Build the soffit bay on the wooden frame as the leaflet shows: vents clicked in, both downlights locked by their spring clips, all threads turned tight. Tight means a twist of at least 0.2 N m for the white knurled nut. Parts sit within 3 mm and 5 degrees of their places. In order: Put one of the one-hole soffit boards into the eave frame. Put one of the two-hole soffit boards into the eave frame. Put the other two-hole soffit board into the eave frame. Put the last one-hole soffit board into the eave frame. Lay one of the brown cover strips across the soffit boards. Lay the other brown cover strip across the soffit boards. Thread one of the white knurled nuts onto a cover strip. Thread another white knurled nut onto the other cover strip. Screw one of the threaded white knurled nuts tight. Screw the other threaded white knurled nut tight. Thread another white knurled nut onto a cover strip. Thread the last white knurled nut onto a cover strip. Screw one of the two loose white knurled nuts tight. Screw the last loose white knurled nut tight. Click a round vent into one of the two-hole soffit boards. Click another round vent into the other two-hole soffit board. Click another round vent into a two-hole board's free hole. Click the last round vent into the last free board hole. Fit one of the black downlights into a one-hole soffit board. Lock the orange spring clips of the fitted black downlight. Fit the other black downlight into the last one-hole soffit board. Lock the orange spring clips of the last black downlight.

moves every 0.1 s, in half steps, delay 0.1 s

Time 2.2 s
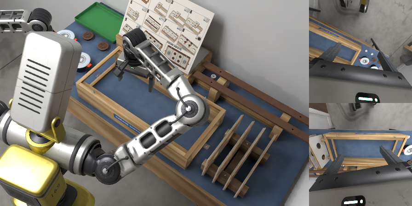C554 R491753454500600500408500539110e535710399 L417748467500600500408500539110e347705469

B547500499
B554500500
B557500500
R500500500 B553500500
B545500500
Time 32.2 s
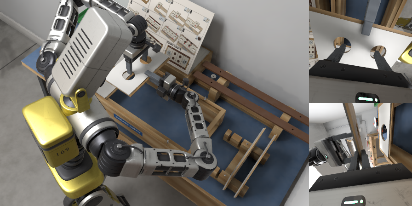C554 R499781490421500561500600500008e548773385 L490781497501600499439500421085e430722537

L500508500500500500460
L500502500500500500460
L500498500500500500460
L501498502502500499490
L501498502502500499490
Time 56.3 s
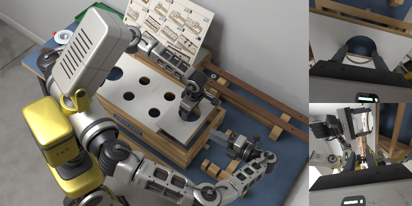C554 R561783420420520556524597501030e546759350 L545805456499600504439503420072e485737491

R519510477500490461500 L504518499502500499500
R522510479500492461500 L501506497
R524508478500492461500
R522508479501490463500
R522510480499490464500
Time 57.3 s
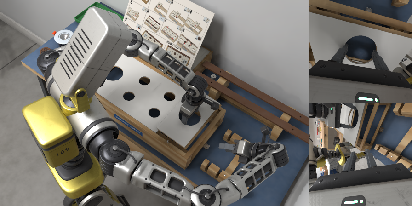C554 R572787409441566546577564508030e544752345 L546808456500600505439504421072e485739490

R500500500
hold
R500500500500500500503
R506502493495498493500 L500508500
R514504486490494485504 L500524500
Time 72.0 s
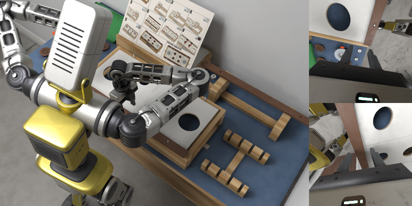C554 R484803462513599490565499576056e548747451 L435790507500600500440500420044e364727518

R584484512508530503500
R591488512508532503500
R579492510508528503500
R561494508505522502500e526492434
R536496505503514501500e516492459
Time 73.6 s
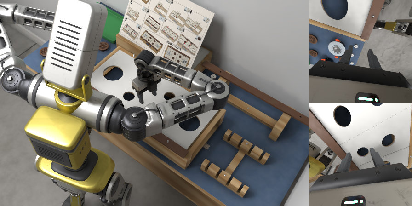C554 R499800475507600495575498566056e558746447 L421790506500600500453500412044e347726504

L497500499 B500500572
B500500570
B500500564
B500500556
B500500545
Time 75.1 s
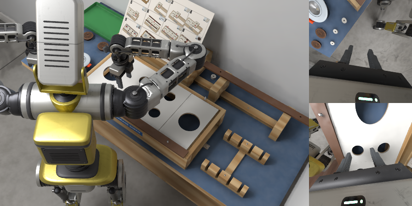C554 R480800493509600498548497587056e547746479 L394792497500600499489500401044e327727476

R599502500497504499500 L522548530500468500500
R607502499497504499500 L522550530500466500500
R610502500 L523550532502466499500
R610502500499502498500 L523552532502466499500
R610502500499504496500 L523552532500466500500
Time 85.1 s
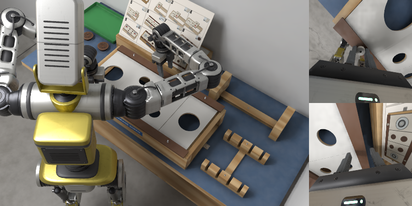C554 R523807516514599490566499575056e558749462 L443811489500600500600500501025e378727499

R534492493503538501500
R534498493503538501500
R533502491502536499497
R535502491502536499500
R536502492503538501500
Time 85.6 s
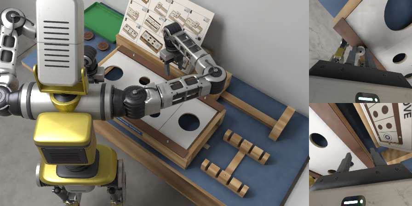C554 R532805514509599488587498549053e561749456 L443811489500600500600500501025e378727499

R534502493503538501500
R533502491502536499500
R533502491502536499500
R534502493503538501500
R536502492503538501500
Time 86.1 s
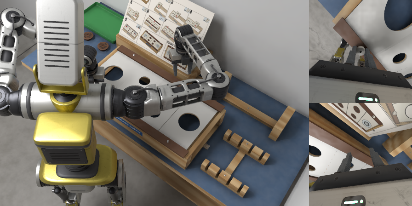C554 R542806511504599488599498515053e563749449 L443811489500600500600500501025e378727499

R534502493503536501500
R534502493502536499500
R534502493502538499500
R536502492502538499500
R536502492503536501497
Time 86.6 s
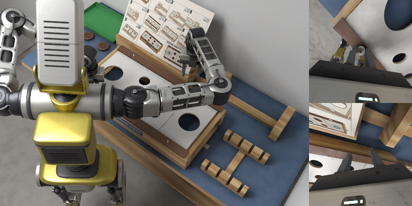C554 R551806510500599489598498480053e564749444 L443811489500600500600500501025e378727499

R534502493503536501500
R533502491502538499500
R534502493502538499500
R534502493504536500500
R534502493504536499500
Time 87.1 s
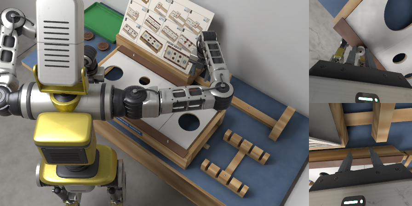C554 R560807508496600492585500447050e565749439 L443811489500600500600500501025e378727499

R536502492502538499500
R532504500502538499500
R527506509501536497500
R523504519501536497500
R520504524501536497497
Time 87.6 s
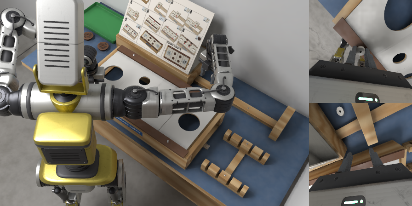C554 R569808508495600496562500421050e565749439 L443811489500600500600500501025e378727499

R518504529499538498500
R517504532499538498500
R515506533501536497500
R515506533500536496500e495496532
R515504533500538496500e493496533
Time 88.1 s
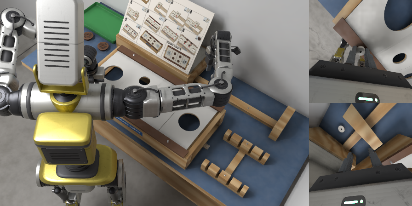C554 R573809516496600498531499405047e564750447 L443811489500600500600500501025e378727499

R514504535501538497500e492500533
R515504533501536497500e492502533
R515504533501536497500
R515504533501538497500
R515506533501536497500
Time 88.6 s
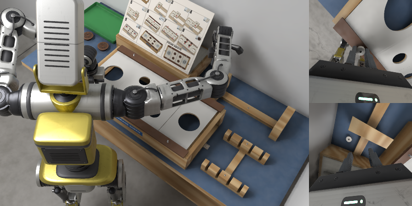C554 R577810525497600499496499400047e561750457 L443811489500600500600500501025e378727499

R516508535501536497500
R515512533499538498497
R515526533499536498500
R514544529500532496500
R510564520501522497500
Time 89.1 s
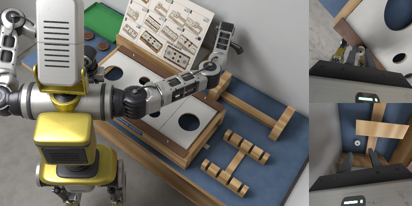C554 R582815534499600500462500407047e555753469 L443811489500600500600500501025e378727499

R506576510502512499500
R503568503
R501548502
R500528500499500498500
R500512500
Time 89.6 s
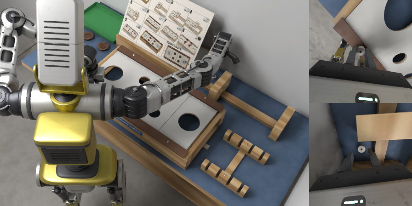C554 R583831536500600500455500411044e551760473 L443811489500600500600500501025e378727499

R500504500
R500502500
hold
hold
hold
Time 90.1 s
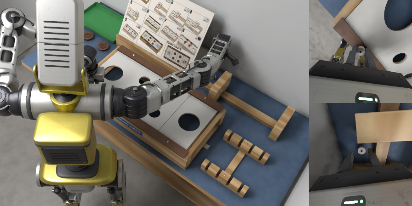C554 R583832536500600500455500411044e550760474 L443811489500600500600500501025e378727499

R497512499
R496526495
R497530497
R499528498
R500518500
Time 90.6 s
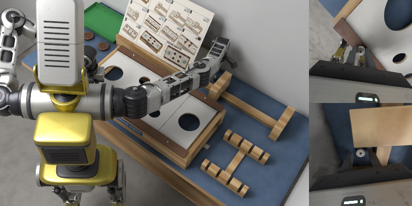C554 R582838535500600500455500411044e549763474 L443811489500600500600500501025e378727499

R500508500500500500465
R500500500
R500498500
hold
hold
hold
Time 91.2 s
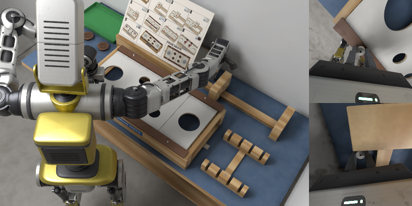C554 R582839535500600500455500411025e549763474 L443811489500600500600500501025e378727499

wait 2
R500478500 L500506500
R500454500 L500510500
R501428497
R499410496500498500500
R494402485500490500500
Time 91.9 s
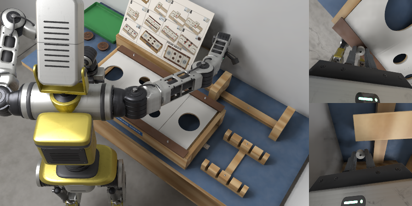C554 R582824535501600500455501411025e554756470 L443812489500600500600500501025e378727500

R490408469500482500500
R486432452499474503500
R480456443499468503500
R479472440498464501500
R478482438498464501500
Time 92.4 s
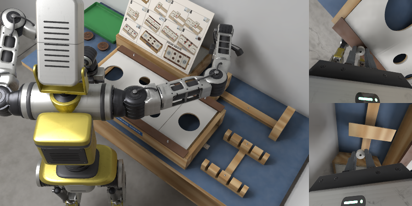C554 R578807523501600500479501402025e562750452 L443812489500600500600500501025e378727500

R479484440501464502500
R479484440501462502500
R478484438498462501500
R478484438498464501500
R480484439498464501500
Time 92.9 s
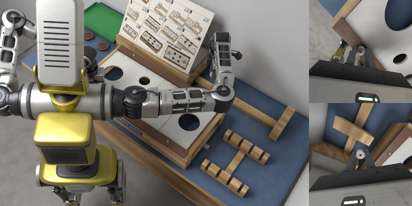C554 R572803506501600501513501401025e566749433 L443812489500600500600500501025e378727500

R480484439498464501500
R479484440498464501500e498506439 Le498500501
R478486438500464500500
R479488442501466502500
R483494445498468501500
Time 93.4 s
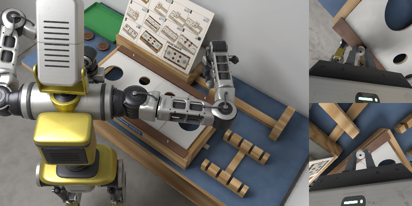C554 R566799489500600501545501411025e564749417 L443812489500600500600500501025e378727500

R489502466498478501500
R494510485
R499512496
R499508498500498500500
R499504498
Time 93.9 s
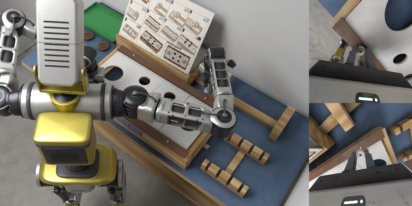C554 R565801484500600500555500416025e563749412 L443812489500600500600500501025e378727500

hold
R500502500
hold
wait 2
R503518501
R503534503
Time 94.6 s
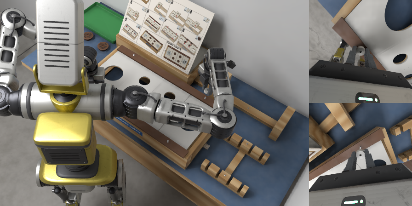C554 R565801484500600500555500416025e563749412 L443812489500600500600500501025e378727500

R501538502
R501532502
R500526500
R500516500
R500508500
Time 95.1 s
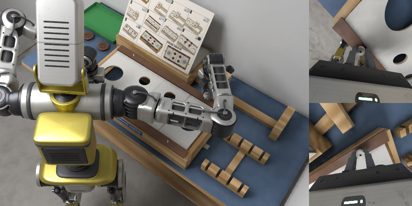C554 R565810484500600500555500416025e564749412 L443812489500600500600500501025e378727500

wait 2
R501506502
hold
R501504504
R500504504
R496504501
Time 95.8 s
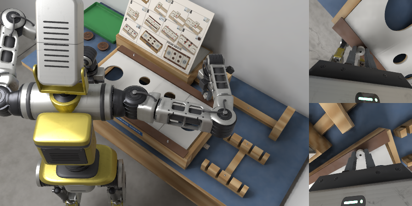C554 R565810484500600500555500416025e564749413 L443812489500600500600500501025e378727500

R496504500
R497504497
R499504496
R500504496
R502504495
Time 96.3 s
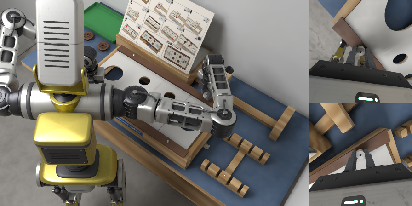C554 R565810484500600501555501416025e563749412 L443812489500600500600500501025e378727500

R503504497e497506499
R504504500e499506503
R505504502e500504504
hold
R503504503
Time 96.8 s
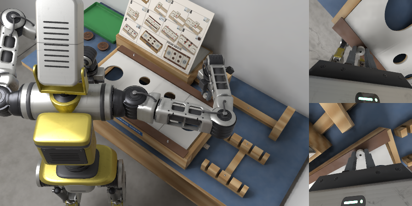C554 R565810484499600500555500416025e563749412 L443812489500600500600500501025e378727500

R503506501
hold
hold
R505504502
R507500506
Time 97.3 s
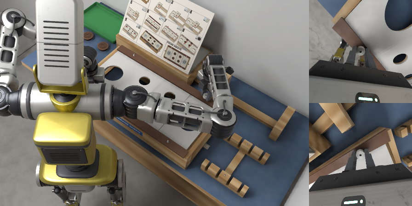C554 R565811484499600500555500416025e564750412 L443812489500600500600500501025e378727500

R505498507
R503498507
R500498506
R497498503
R498498501
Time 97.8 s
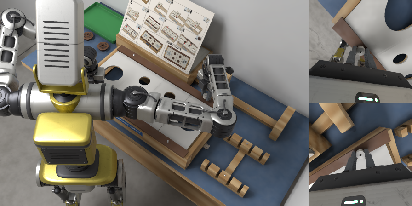C554 R564811484500600499555500416025e564749413 L443812489500600500600500501025e378727500

R499498496
R502500495
R505500496
R506500500
R509500501
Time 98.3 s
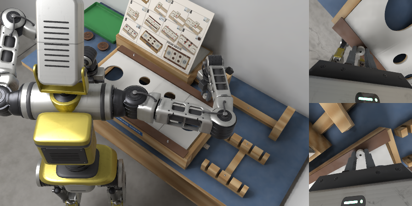C554 R565810484500600501555501416025e563749412 L443812489500600500600500501025e378727500

R508500503
R507500506
R504502505
R503502501
hold
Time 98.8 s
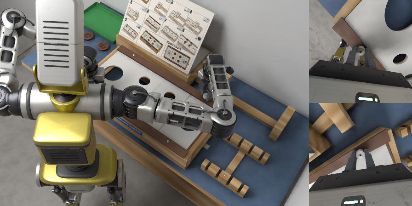C554 R565810484499600500555500416025e564749412 L443812489500600500600500501025e378727500

hold
R503500501500486500500
R503500501500468500500
R503500501499438498500
R503500501501414497500e498502501
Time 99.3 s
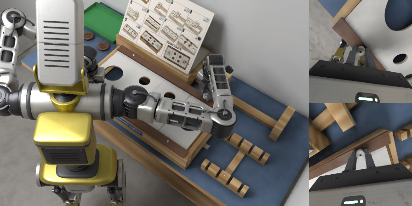C554 R565810484499600500568501427025e564749412 L443812489500600500600500501025e378727500

R503500501502402499500
R503500501500400500500
R503500501499400498500e500500500
R503500501501400497500
R503500501500400500500
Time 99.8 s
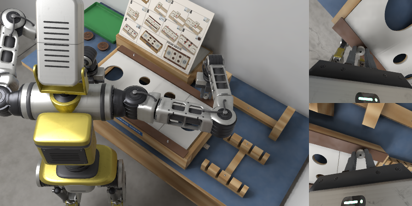C554 R565811484500600500600500508025e563749412 L443812489500600500600500501025e378728499

R503500501500400500500e500502500 Le501500502
R503500501500400500500
R503500501502400499500
R503500501501400497500
R503500501499398498500e502502499
